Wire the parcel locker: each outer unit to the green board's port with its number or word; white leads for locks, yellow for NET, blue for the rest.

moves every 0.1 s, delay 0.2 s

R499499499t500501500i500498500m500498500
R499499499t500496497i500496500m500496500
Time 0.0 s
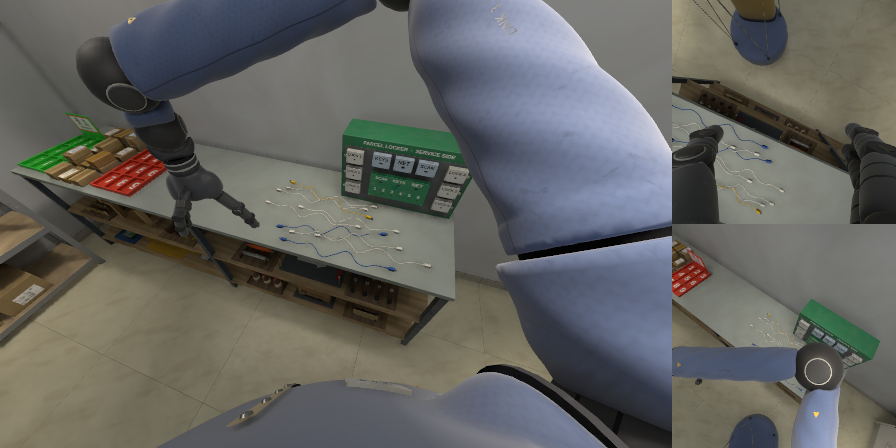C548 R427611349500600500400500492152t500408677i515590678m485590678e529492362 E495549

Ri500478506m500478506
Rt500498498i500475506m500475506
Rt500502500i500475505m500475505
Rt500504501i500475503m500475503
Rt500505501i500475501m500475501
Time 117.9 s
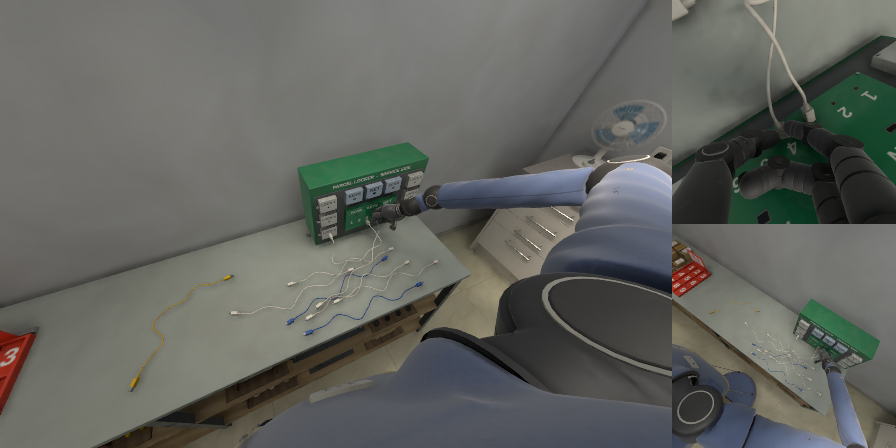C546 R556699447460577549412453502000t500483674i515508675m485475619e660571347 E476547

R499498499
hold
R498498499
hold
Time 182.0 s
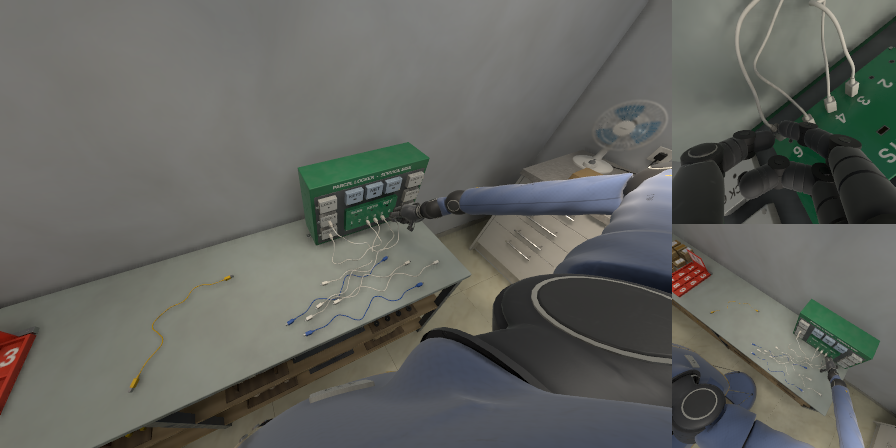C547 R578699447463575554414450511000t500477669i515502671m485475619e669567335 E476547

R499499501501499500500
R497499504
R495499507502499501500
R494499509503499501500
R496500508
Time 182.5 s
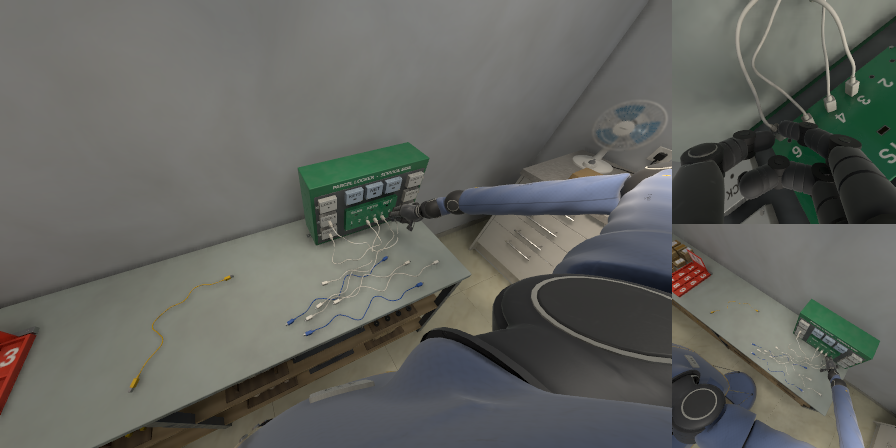C547 R577699449462574555415449509000t500477669i515502671m485475619e668568336 E476547

R497499506
R497498504
R497498503
R498498502
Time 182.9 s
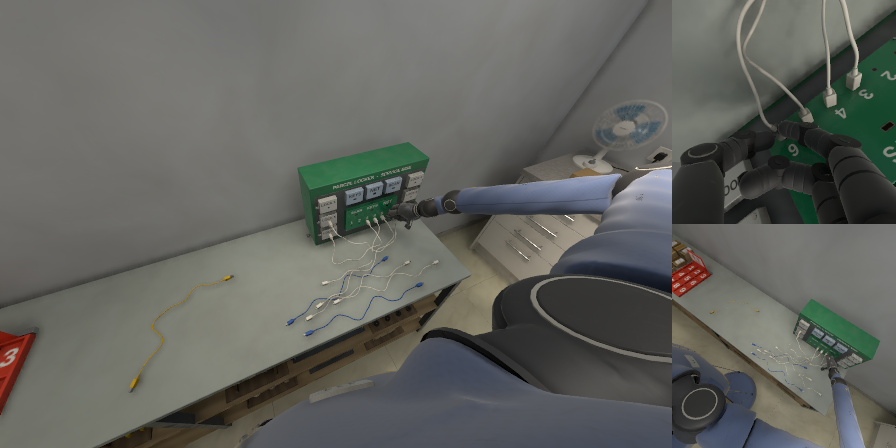C547 R576700452461573556415448508000t500477669i515502671m485475619e667569337 E476547

R499499502
R499499501
hold
hold
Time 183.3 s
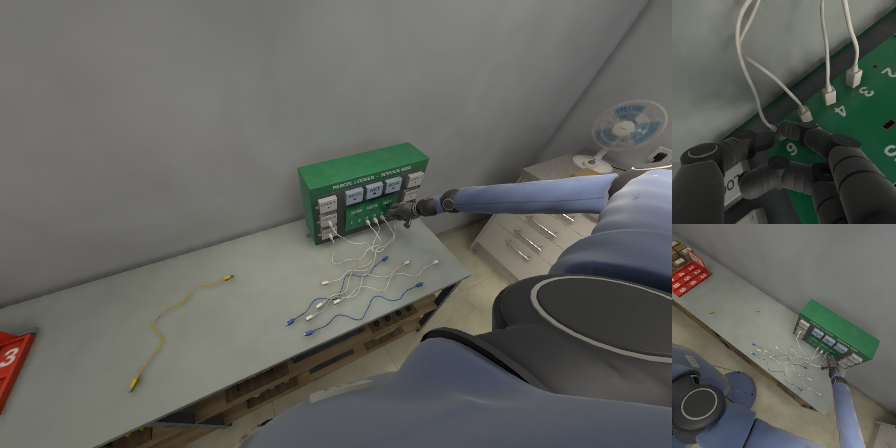C547 R575700453461573556415448508000t500477669i515502671m485475619e666570338 E476547

Rt500519498
Rt500520498
Rt500519497
Ri500478486
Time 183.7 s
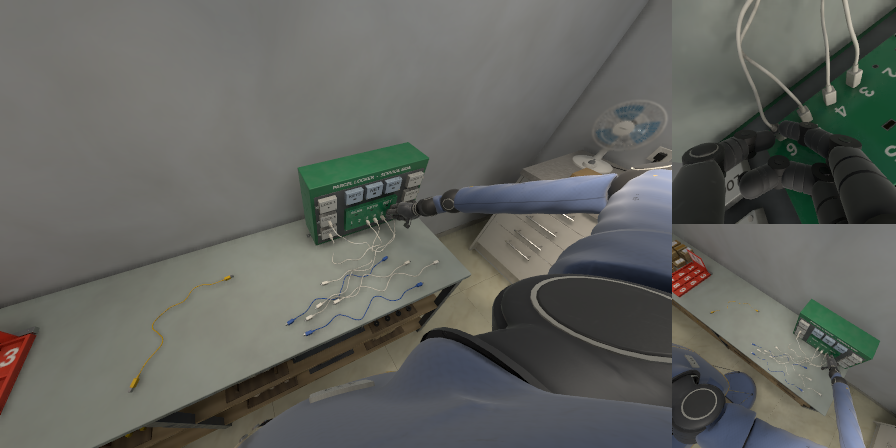C547 R576700453461573556415449508000t500480671i515504672m485475619e666570338 E476547

Ri500476485
hold
hold
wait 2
R498498501
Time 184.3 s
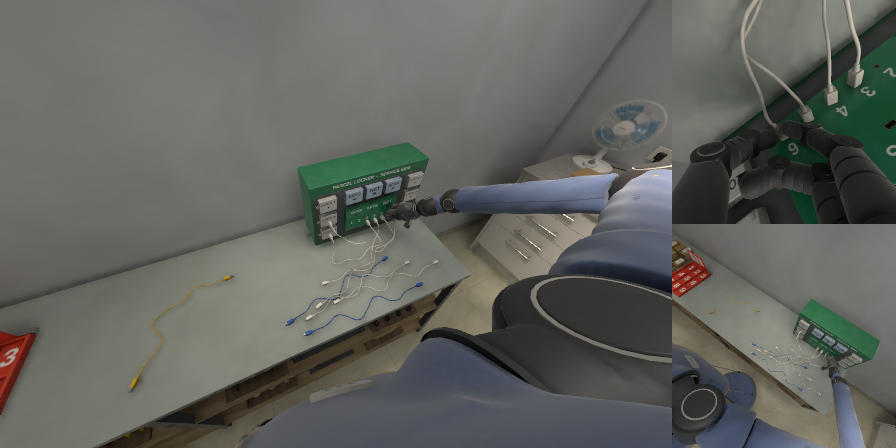C547 R576700453462573556415449508000t500481672i515506673m485475619e666570338 E476547

R498499502500498500500
R498499502
R498499502
hold
hold
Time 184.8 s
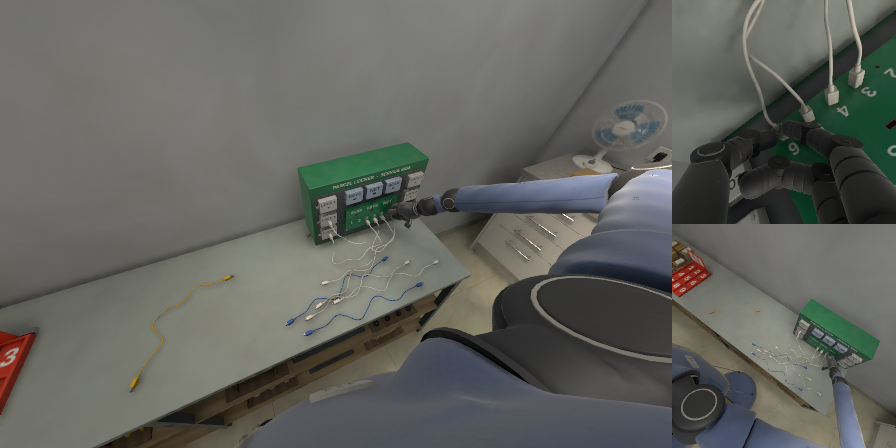C547 R576700453461574555414449507000t500481672i515506673m485475619e666570339 E476547

Rt500517497
Rt500524492
hold
hold
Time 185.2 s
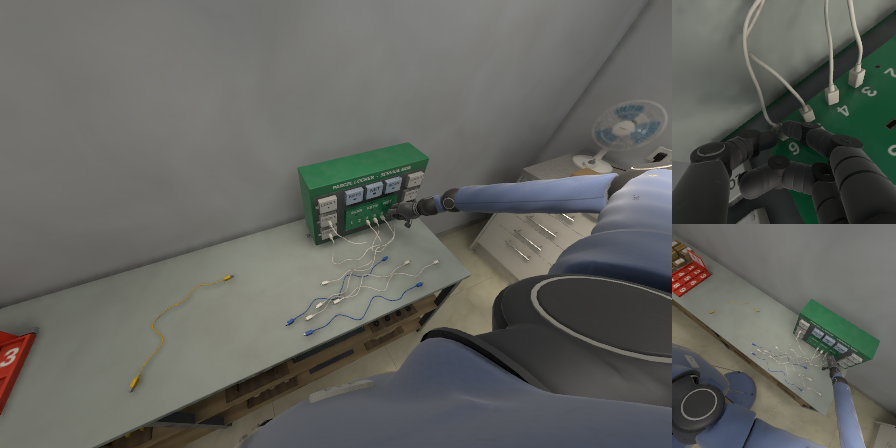C547 R576700454461574555414449507000t500481672i515506673m485475619e666570339 E476547

hold
Ri500474484
R498498499500499500500
hold
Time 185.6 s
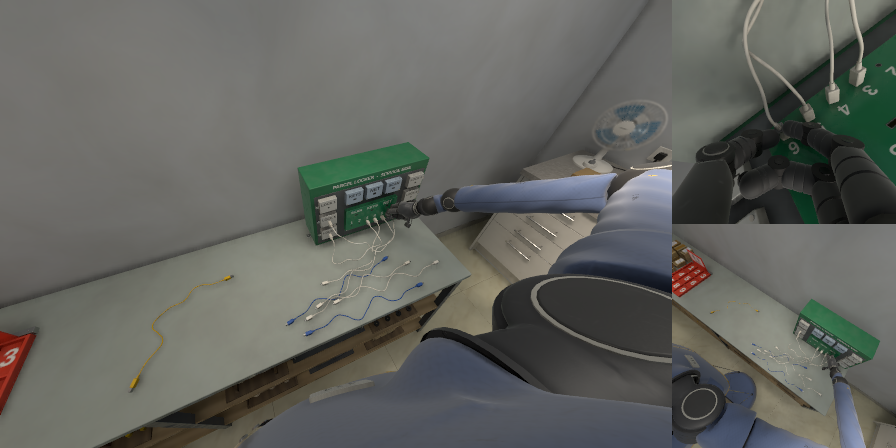C547 R576700454461573555414449507000t500483674i515507673m485475619e666570338 E476547

hold
hold
hold
hold
hold
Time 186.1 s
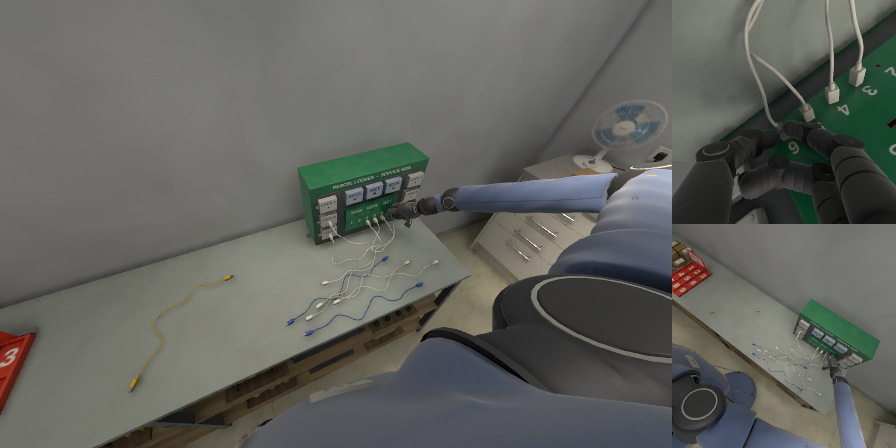C547 R576700454461574555414449507000t500483674i515507673m485475619e666570338 E476547

hold
hold
hold
hold
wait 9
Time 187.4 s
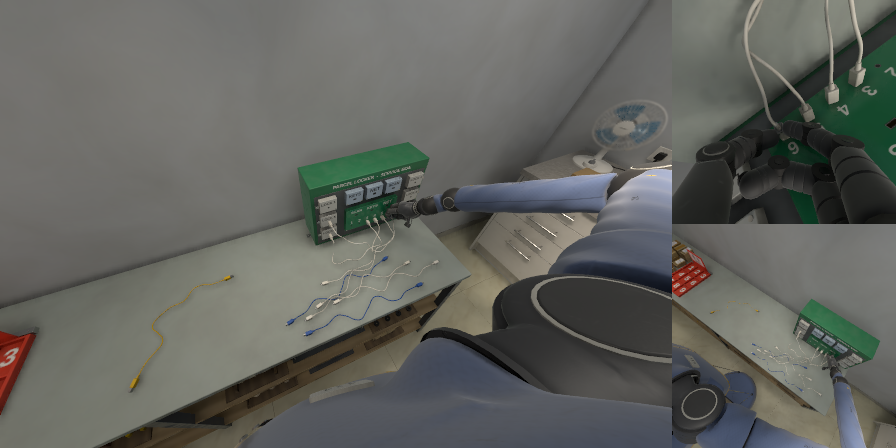C547 R576700454460574555414449507000t500483675i515507673m485475619e666570338 E476547

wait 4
R499499500500499500500
R499499501500498500500
R499498503
R498499504500499500500
R497499505
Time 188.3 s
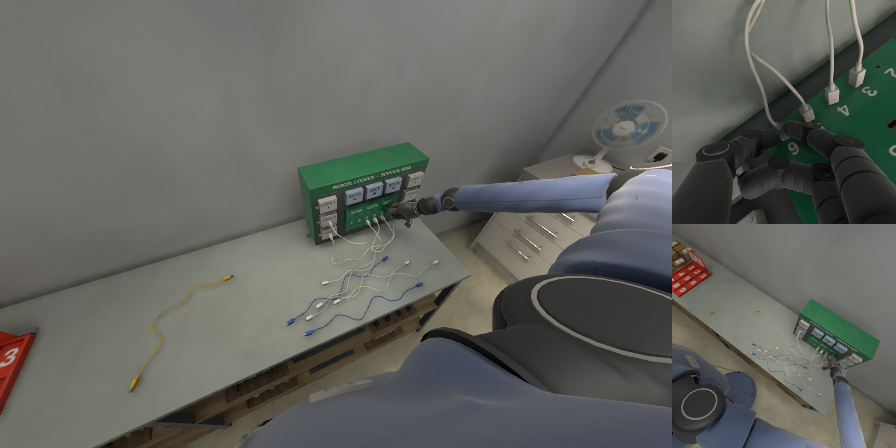C547 R576700454460574554414449505000t500482675i515507673m485475619e666570339 E476547

R497500506500500500500
hold
hold
R498499503
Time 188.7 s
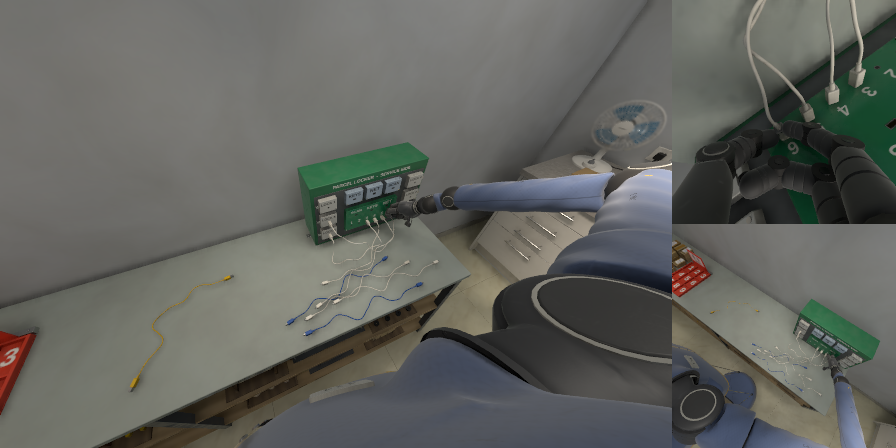C546 R576700455459574553414449505000t500483674i515507672m485475619e665570340 E476547

R499499501
R500499499
R500498498
R500498498
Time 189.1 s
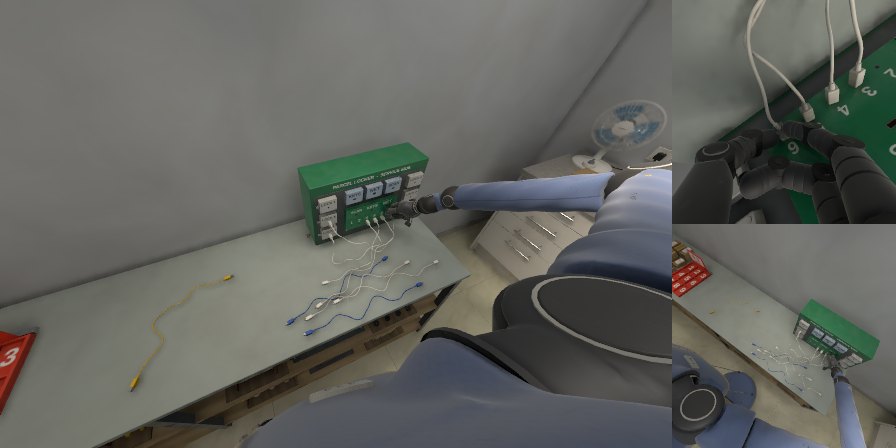C546 R576700455459574553414449505000t500483674i515507672m485475619e665570340 E476547

hold
hold
Rt500484500i500510505
Rt500486499i500512507
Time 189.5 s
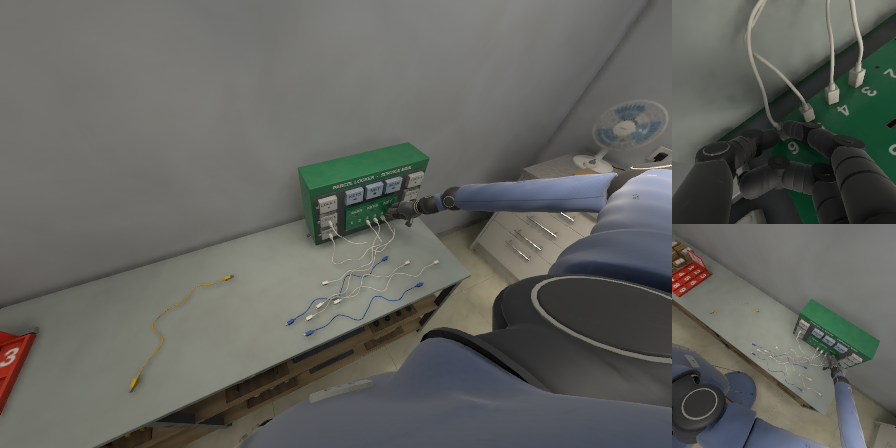C547 R576700454459574554414449505000t500483675i515507672m485475619e666570338 E476547

Rt500486499i500513507
Rt500487498
Rt500497497i500498500
Rt500503497i500495499
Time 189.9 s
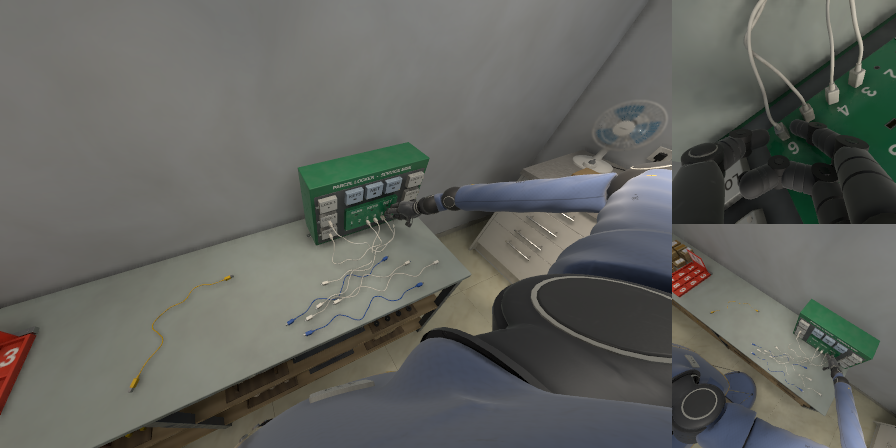C547 R576700454459574554414449505005t500469674i515518679m485475619e666570339 E476547

Rt500507498i500494499
Ri500496499
Rt500503499
hold
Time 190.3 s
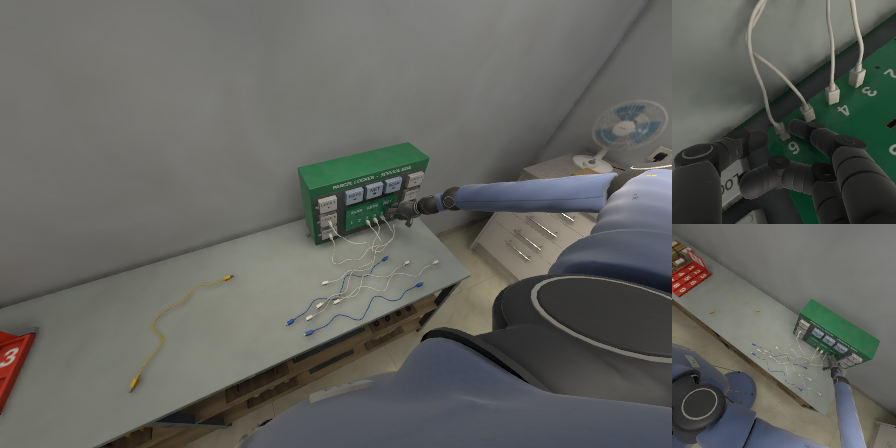C547 R576700454459574554414449505001t500471670i515513678m485475619e666570338 E476547

hold
R502494495
R505488491
R509480484500499500500
R511475478500497500500
R512471470501495500500
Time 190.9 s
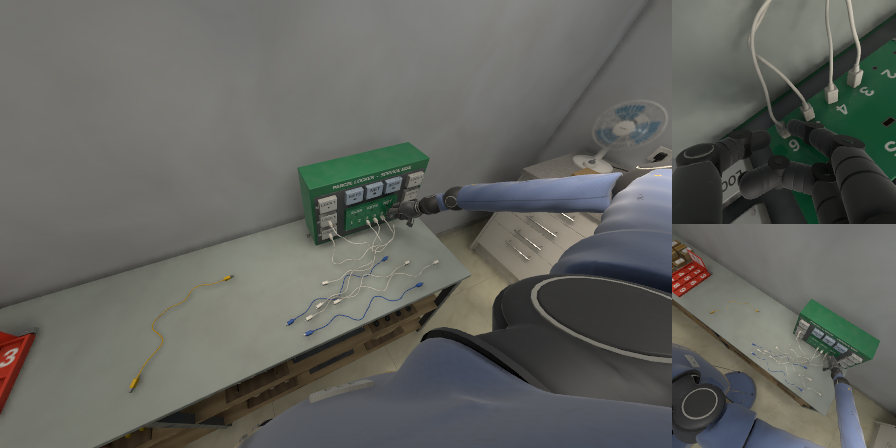C547 R578697452459574554414449505000t500472670i515513678m485475619e669567335 E476547

R509472464501492500500
R503478458502487499500
R495485455502484499500
R487493454502482500500
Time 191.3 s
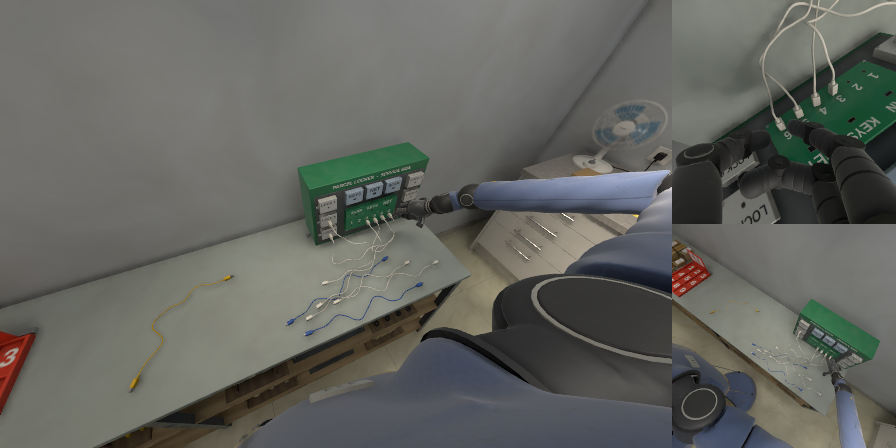C547 R582686439455573551414450497000t500472670i515513678m485475619e677558323 E476547

R481498453502481500500
R478502453502481500500
R476503452502481499500
R475504452502481499500
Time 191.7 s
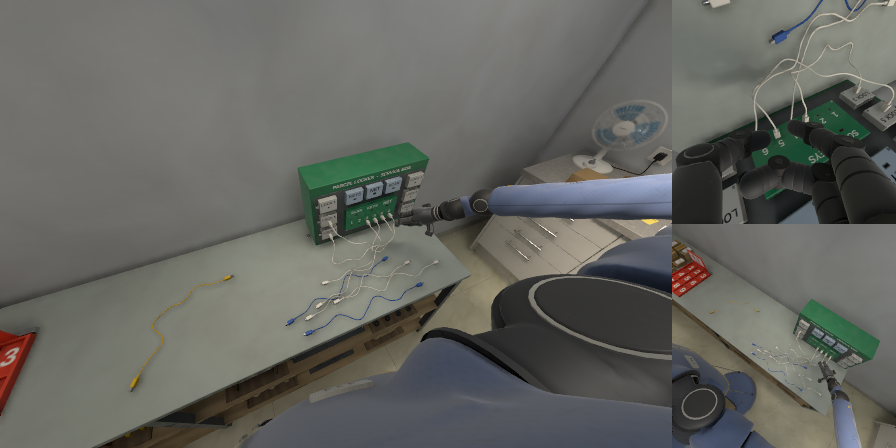C547 R577684422446573542416451476000t500472670i515513678m485475619e680555318 E476547

R474503454502480500500
R473502455502480500500
R471501456502481500500
R469500458502481499500
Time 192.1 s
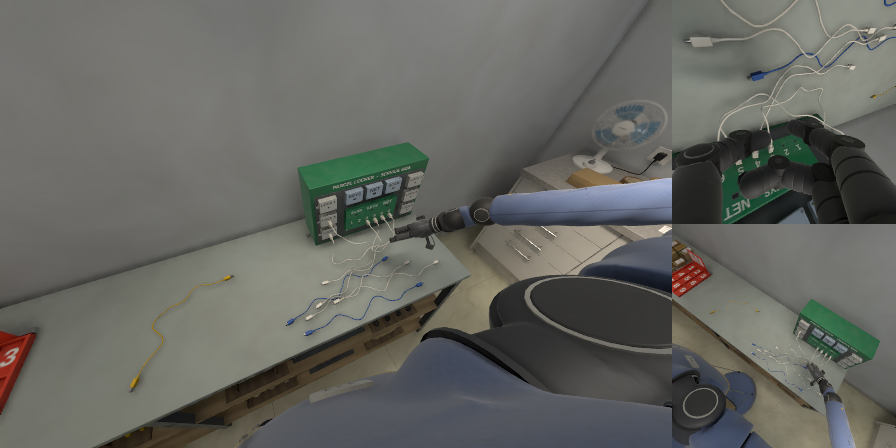C546 R565686400436572526427453450000t500472670i515513678m485475619e681554317 E476547

R467497459502481499500
R466495460502481499500
R464493462502481499500
R462491464502481500500
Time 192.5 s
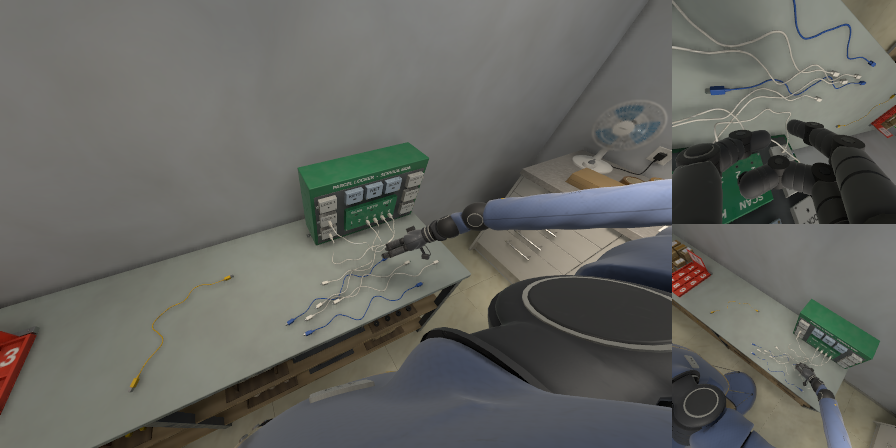C547 R554686384432572513441456432000t500472670i515513678m485475619e680556319 E476547

R461489467502481500500
R458488470503481499500e486511524
R456488473503481499500e480511531
R451491477503480499500e472518539
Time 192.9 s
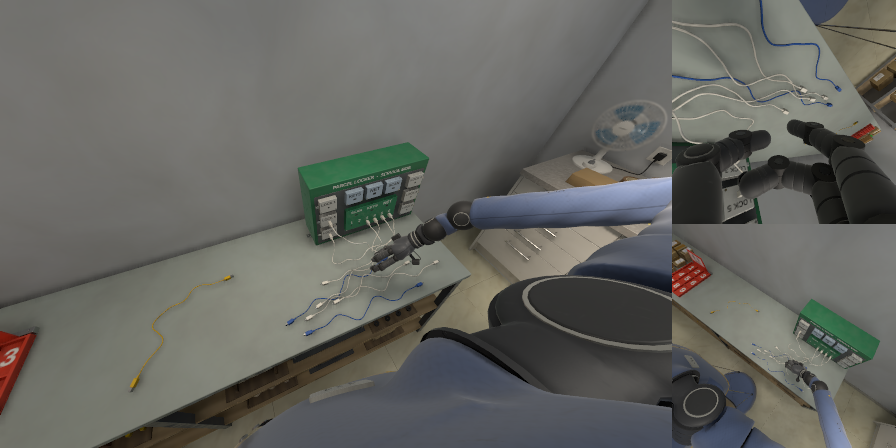C546 R539683369431572497461459417000t500472670i515513678m485475619e677560325 E476547

R450498481502481499500e468521542
R455510490501484499500
R459519498501487499500
R464529506501491499500
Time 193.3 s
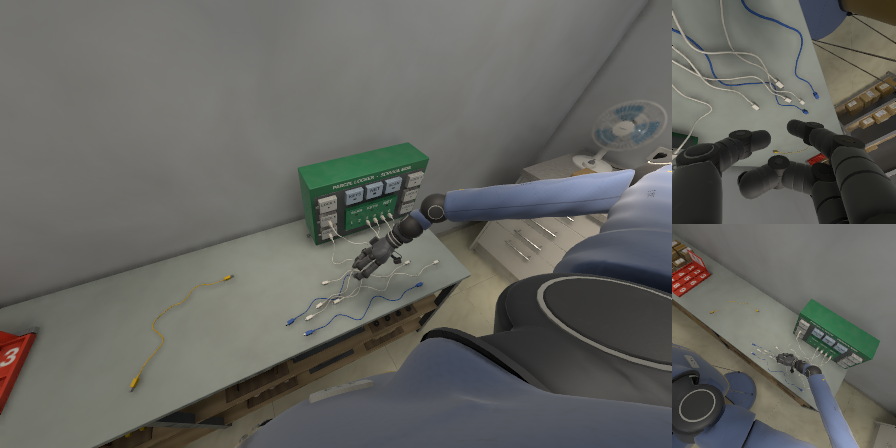C547 R518681359435574480487463408000t500472670i515513678m485475619e662570344 E476547

R470536512501495500500
R477541516501498500500
R482542519
R486538519e475520515
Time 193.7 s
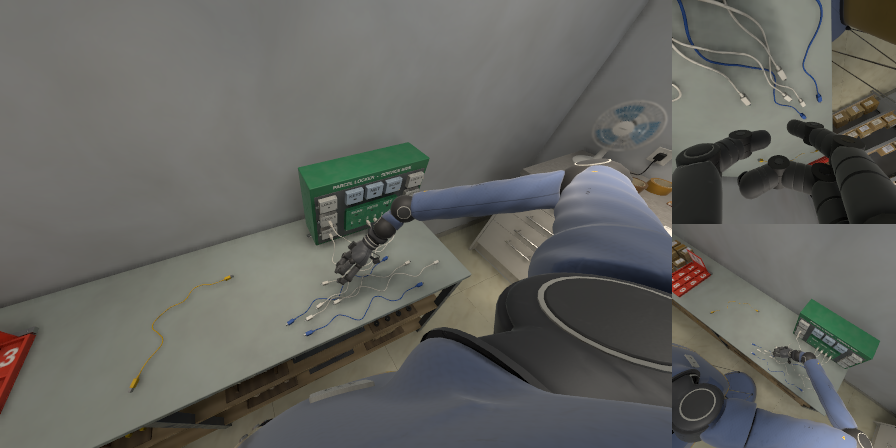C547 R505692361439574473498464407000t500472670i515513678m485475619e651578354 E476547

R490532517
R494523513
R496515507
R498506502
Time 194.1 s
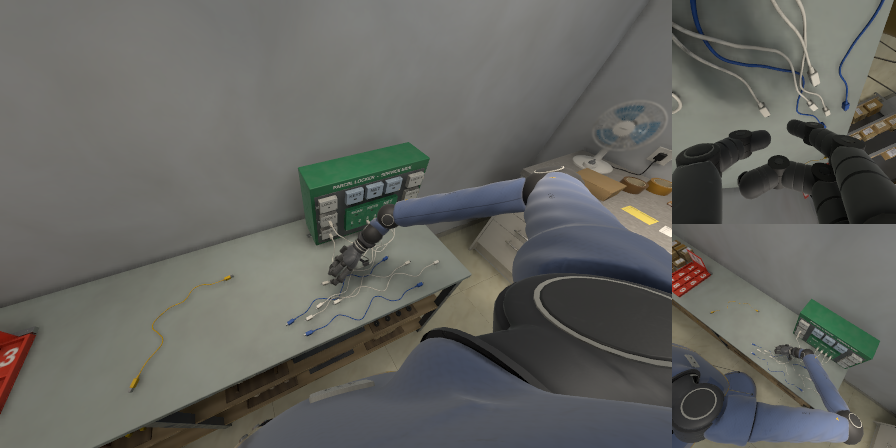C547 R499710370439574472498464407000t500472670i515513678m485475619e638589361 E476547

hold
R500498499
hold
hold
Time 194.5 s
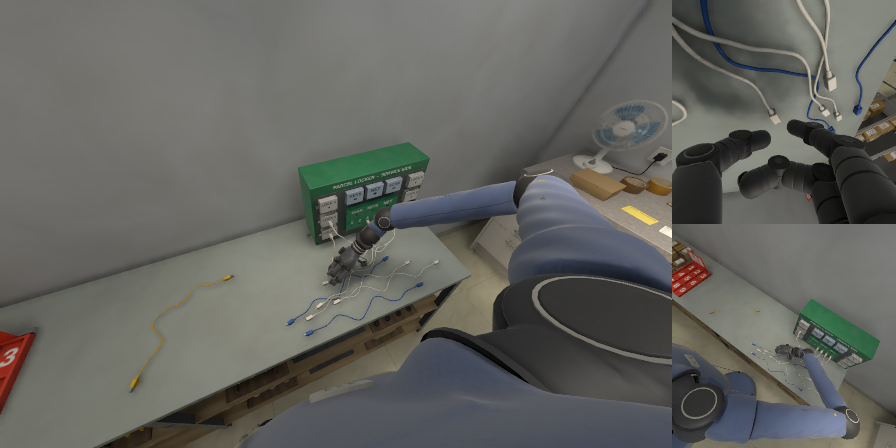C547 R498713371439574473498464407000t500472670i515513678m485475619e637590362 E476547

hold
R496503498
R493507497499500500500
R491511496498501499500
R492514497
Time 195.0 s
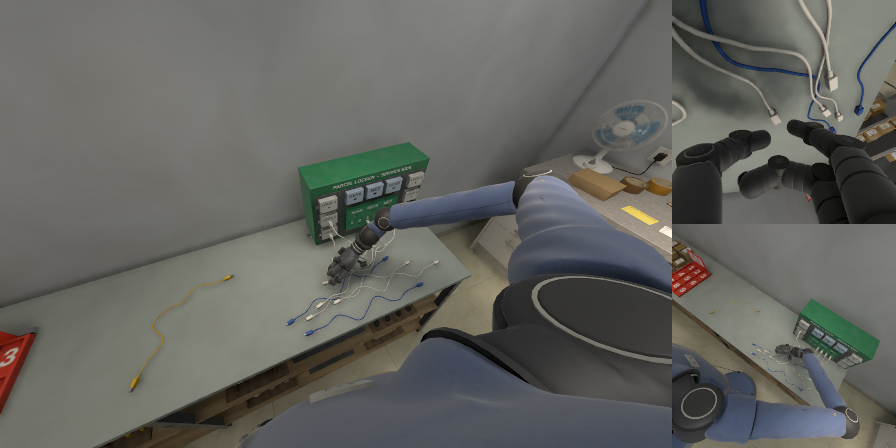C547 R497715371439574473498464407000t500472670i515513678m485475619e636591363 E476547

R494514497
R497513498
R500509499
R500505499
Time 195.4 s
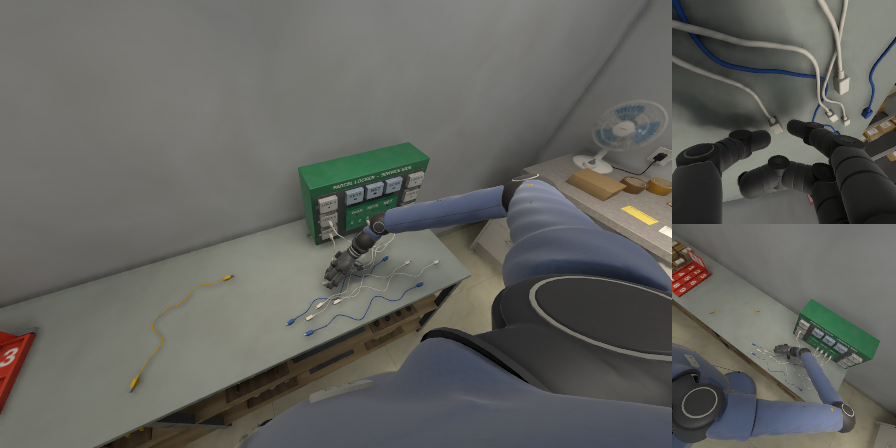C547 R495721371439574472497462407000t500472670i515513678m485475619e633595363 E476547

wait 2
Rt500501498
hold
Rt500508498i500495499
Rt500507500i500482491
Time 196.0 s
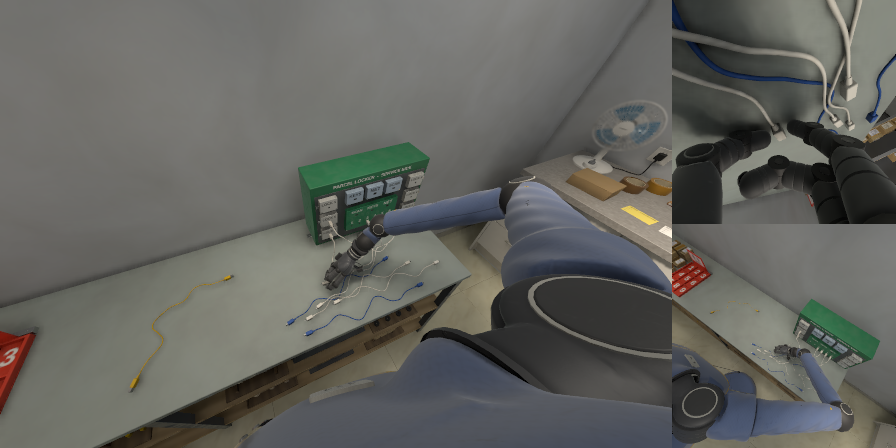C547 R495723371439574472497463407000t500473669i515513678m485475619e632596363 E476547

Rt500505501
Rt500501502
Rt500505499
Rt500509495
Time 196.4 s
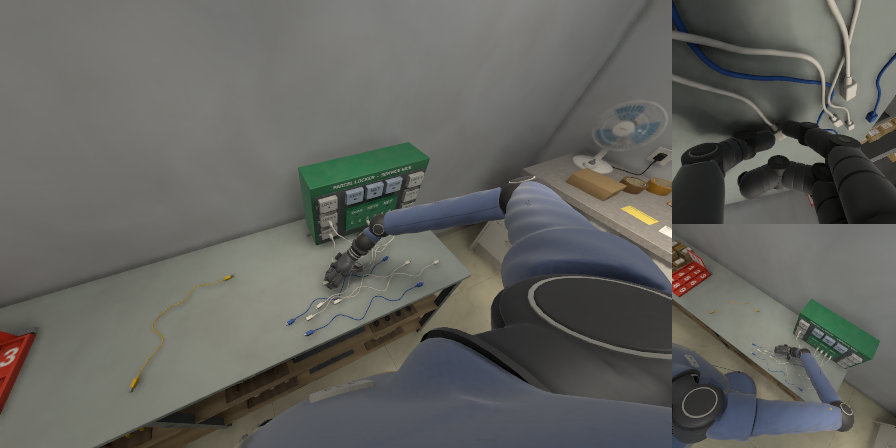C547 R495723371439574472497463407000t500477669i515505674m485475619e632596363 E476547

hold
Rt500509495
Rt500509495
Rt500510494
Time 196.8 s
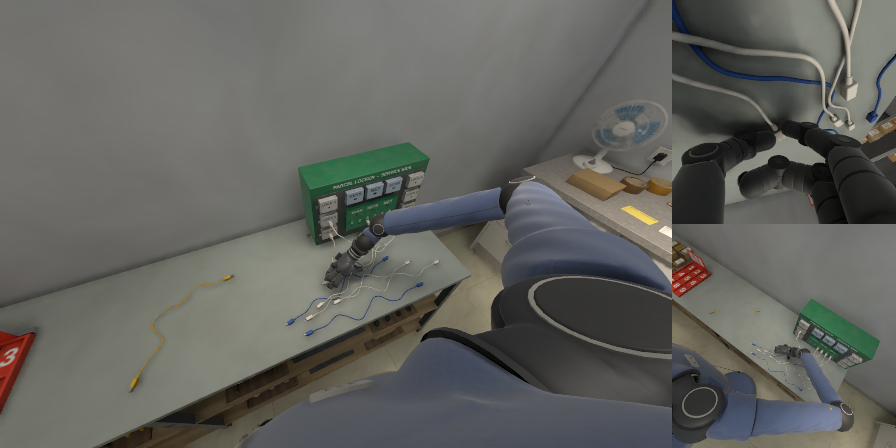C547 R495723371439574472497463407000t500479668i515505674m485475619e632596363 E476547

hold
hold
R500493496
R501487494
